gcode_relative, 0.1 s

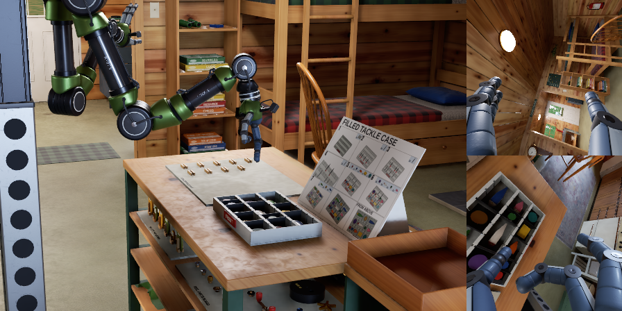R 481 -444 220, -28 -58 -76, -62 -50 61, 62, tips 0 -61 144, 12 59 147, -12 -22 98. L 410 587 478, 64 71 29, 19 22 -96, 126, tips 0 75 145, 12 -74 147, -12 -74 147. Base. Camera -245 -2220 718, 35 90 -26, 94 -35 1

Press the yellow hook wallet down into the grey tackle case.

T1 G91 G1 X0.0 Y0.0 Z0.0 A0.0 B0.0 C0.0 S62.6
